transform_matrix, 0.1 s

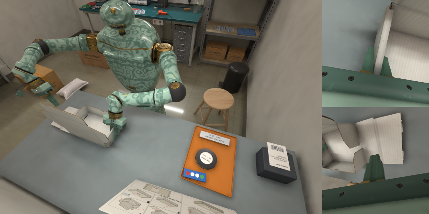R 558 -240 923, 10 41 -90, 0 -91 -42, 0. L 588 117 822, 48 -4 -88, -1 -100 4, 9. Base. Camera 886 515 1534, -61 -24 -75, -34 94 -3
right matrix: 0.995 0.005 0.098 0.558 -0.037 -0.909 0.415 -0.240 0.091 -0.417 -0.905 0.923; gripper: 0.000
left matrix: 0.878 -0.012 0.479 0.588 0.009 -0.999 -0.040 0.117 0.479 0.039 -0.877 0.822; gripper: 0.009
base: 0.000 0.000 0.000

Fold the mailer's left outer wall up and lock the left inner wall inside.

right matrix: 1.000 0.001 0.025 0.566 -0.013 -0.849 0.528 -0.286 0.022 -0.528 -0.849 0.907
left matrix: 0.870 -0.004 0.493 0.590 0.066 -0.990 -0.125 0.120 0.489 0.141 -0.861 0.814; gripper: 0.005
